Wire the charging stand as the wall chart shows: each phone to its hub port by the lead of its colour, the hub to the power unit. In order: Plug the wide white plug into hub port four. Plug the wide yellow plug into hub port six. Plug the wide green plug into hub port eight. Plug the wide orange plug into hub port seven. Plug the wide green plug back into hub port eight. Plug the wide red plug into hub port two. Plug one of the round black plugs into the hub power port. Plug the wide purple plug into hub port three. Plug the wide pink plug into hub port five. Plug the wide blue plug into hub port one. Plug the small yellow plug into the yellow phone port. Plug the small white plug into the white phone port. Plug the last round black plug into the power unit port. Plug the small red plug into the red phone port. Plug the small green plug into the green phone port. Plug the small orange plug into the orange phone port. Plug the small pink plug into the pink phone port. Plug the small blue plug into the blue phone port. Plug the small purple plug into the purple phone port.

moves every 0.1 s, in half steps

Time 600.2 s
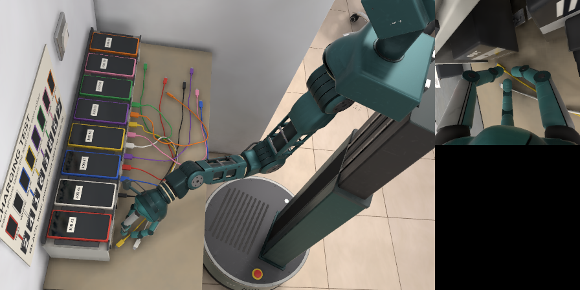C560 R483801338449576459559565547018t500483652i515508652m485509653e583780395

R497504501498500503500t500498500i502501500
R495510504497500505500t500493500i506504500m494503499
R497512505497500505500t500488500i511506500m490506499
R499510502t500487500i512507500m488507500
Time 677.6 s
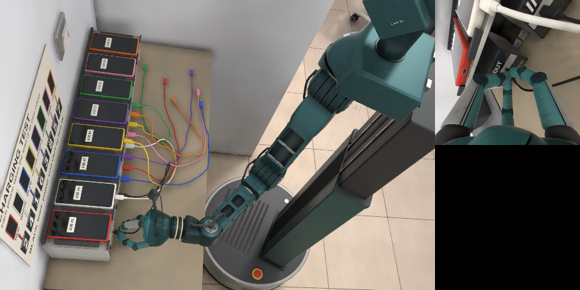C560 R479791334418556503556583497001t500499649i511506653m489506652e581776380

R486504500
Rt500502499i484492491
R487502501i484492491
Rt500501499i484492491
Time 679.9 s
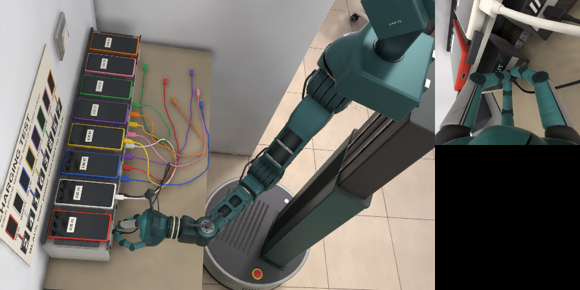C560 R477792334417556503556583497007t500496648i513508653m486508652e580776380

R504502500i503502500m497502500
Rt500497500i501501500m499501500
R503496499t500495502i499500500m501499500
R504490500t500493503
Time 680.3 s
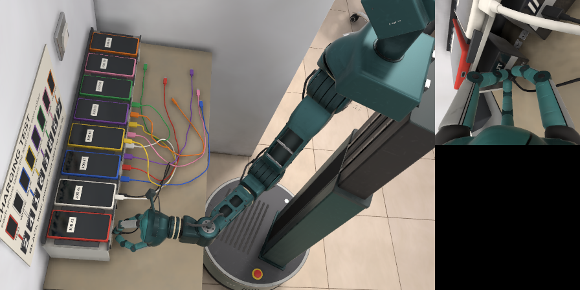C560 R477792334417556503556583497013t500491649i515509653m485509652e580776380

R509484501t500493503
R512478500t500495502
R516474498t500497501
R516474498t500498501
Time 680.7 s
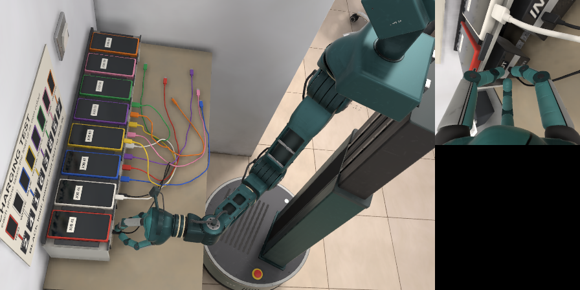C560 R480787334417556503556583497016t500485652i514508653m486508652e582776380

R510484499
hold
hold
hold
R519490503t500505500i495497499m504498500
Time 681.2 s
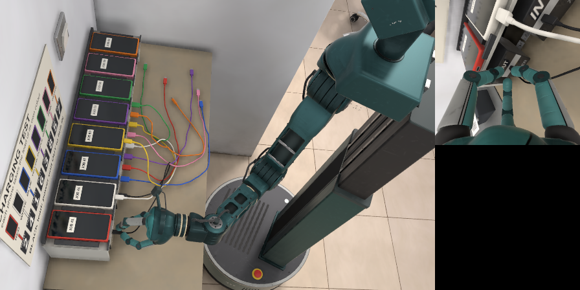C560 R481786334417556504556583497016t500484652i514508653m486508652e582777381

R536476511501504503500
R527452536502514508500t500504500i496498500m504498500
R508430562502526511500t500505498i493496497m506496497
R500426585501534510500t500501500i499500500m501499500
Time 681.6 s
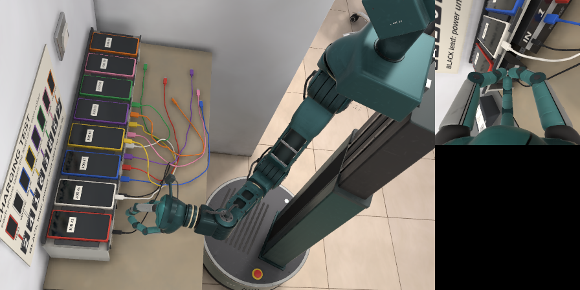C560 R486774344416551515551586491003t500490652i508505651m492505651e585778382

R498432599499540509500t500499500
R501446610496542507500t500498501
R504458616495544504500
R505474622494544501500
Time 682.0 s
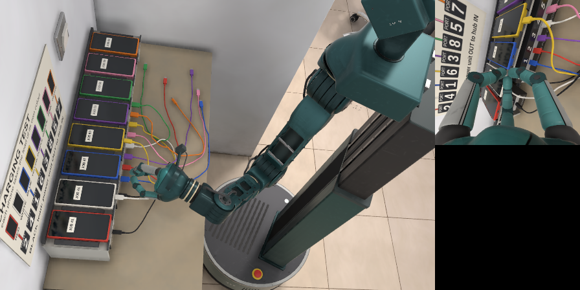C560 R486763368422549538542587474005t500489652i509505652m491505652e582778383

R505486622493544500500
R505500622491546499500
R505508622491546499500
R508516624491544499500
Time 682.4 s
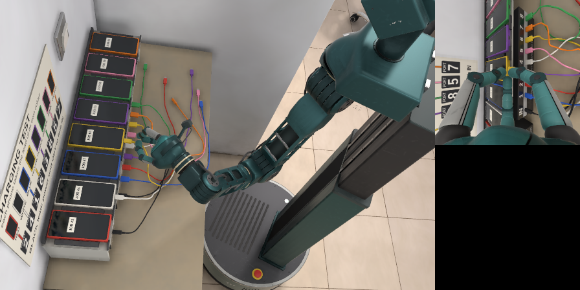C560 R488764395438553558531584456006t500488653i509505652m491505652e579777387

R511522624492544497500
R510528621492542497500
R511534619494542498500
R513542616497542498500
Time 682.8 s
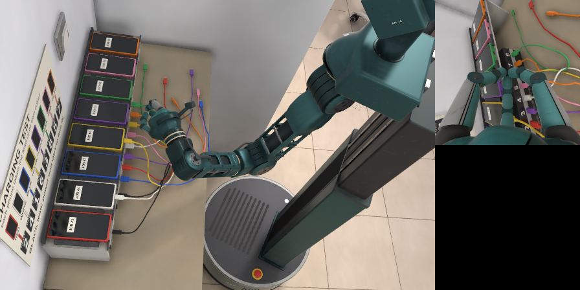C560 R491770422459557571516581444006t500488653i509505652m491505652e575777392

R516548612498538496500
R518554612500536496500
R521560608503534495500
R522566602504530493500
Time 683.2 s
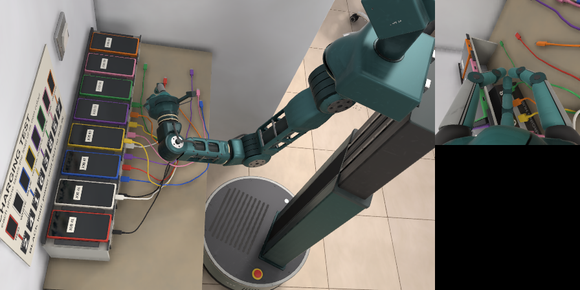C560 R495782446481558579504581442006t500488653i509505652m491505652e572776398

R524570596508526491500
R524568584509520489500
R522562569509512489500
R514550552504506493500
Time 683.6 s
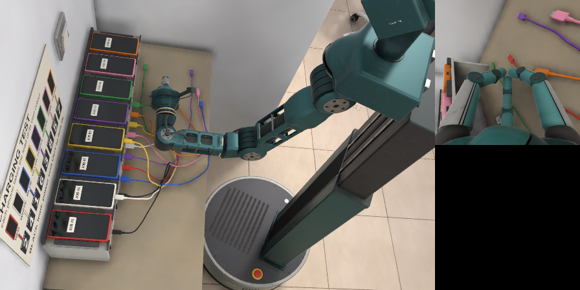C560 R501796463495554584503584446006t500488653i509505652m491505652e570776403

R505538537
R500520519500500500500
R498508506
hold
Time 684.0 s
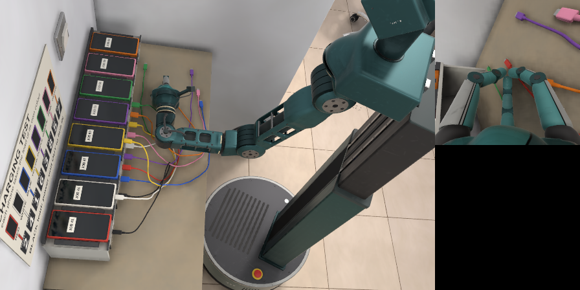C560 R501800467496554584503584447006t500488653i509505652m491505652e569776405

hold
hold
hold
R500498512500504500500t500497500i503502500m497502500
R499498523500506500500t500492500i508504500m492504500
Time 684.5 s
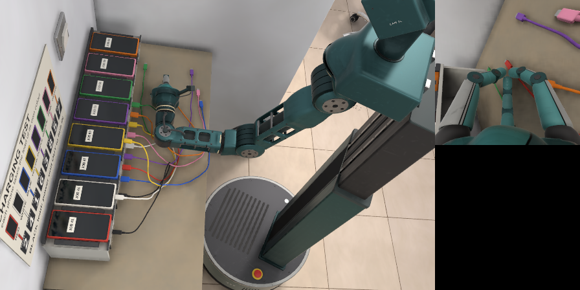C560 R501800468497554584502584446008t500487653i510506652m489506652e569775405

R498498529500506500500
R500500529500504500500
R500498526
R499500523500502500500
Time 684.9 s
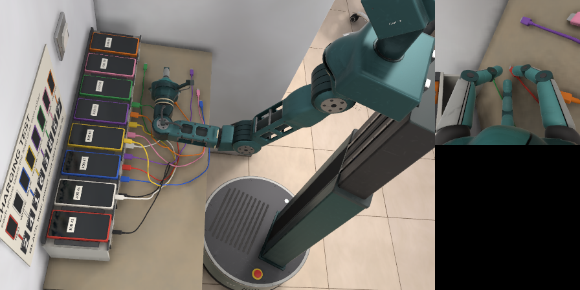C560 R501800474499554584501584446022t500481653i517510652m483510652e566774408

R500504519
R500510512
R500512507
R501514503
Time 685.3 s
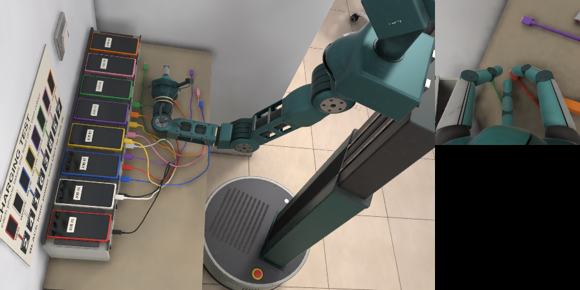C560 R501802476500554584500584446023t500481653i517510652m483510652e565774409

R502512501
R500512500
R499512502
R500512500
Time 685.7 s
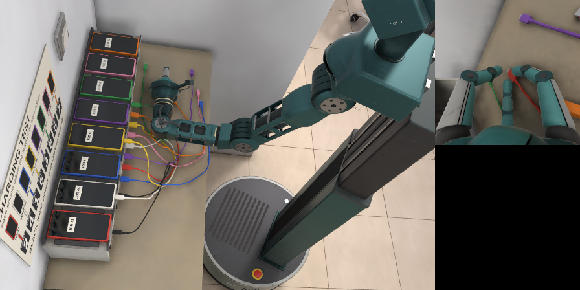C560 R501804477500553585500585447021t500481653i516509652m484509652e564773409

R500512500
Ri502501501m499501501
Ri502501502
Rm498501502
Rt500503500i500500502m500500502
R502512501t500505500i497498501m503498501
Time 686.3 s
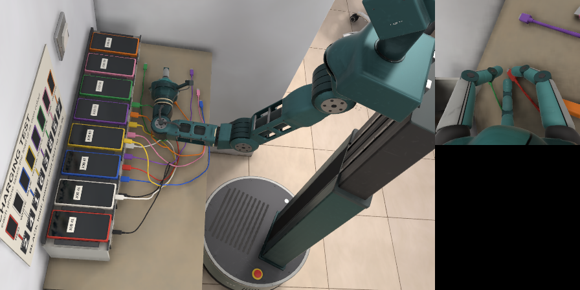C560 R500804476500553585500585447018t500482653i514508652m485508652e564773409

R501514503t500505500m504498500
R501514503t500505500m502499500
R501514503t500501499i498499499m502499499
R501516503t500504498i494497497m506497497
Rt500505497i491495495m509495495
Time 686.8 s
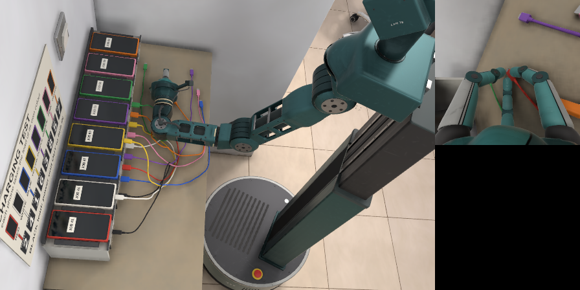C560 R500804476500553585500585447011t500487652i512507652m488507652e564773409

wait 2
R502516501
R502514501
R502510501
R502506501
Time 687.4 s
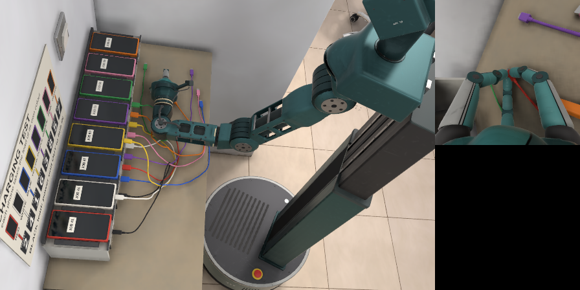C560 R500804476500553585500585447007t500492650i512507652m488507652e564773409

R502500501
R502494501
R502490501
R500486500
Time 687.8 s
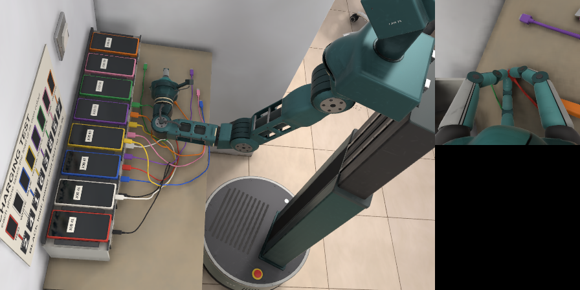C560 R501803477500554584500584446007t500492649i512507652m488507652e565773409

R500474500
R500464500
R500472500
hold
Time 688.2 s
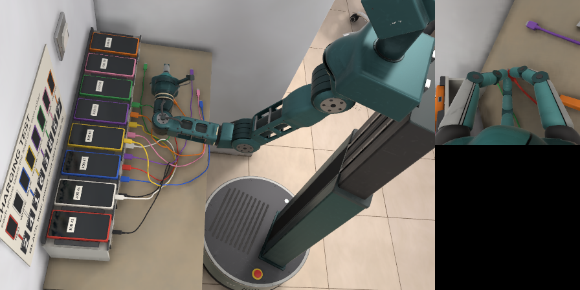C560 R501797477500554584500584446007t500492649i512507652m488507652e566774409

hold
hold
hold
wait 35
R494492501501488503500
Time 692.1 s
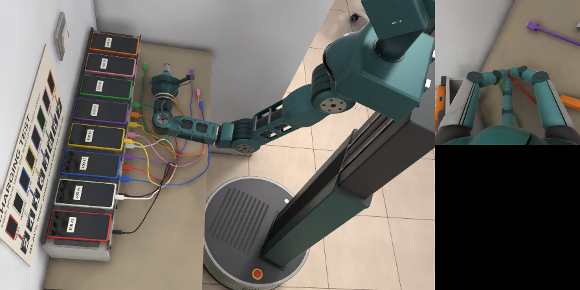C560 R501797477500554584500584446007t500492649i512507652m488507652e566774409

R490482501501476503500
R488474497502462504500
R487468491505452503500
R486470484506448502500
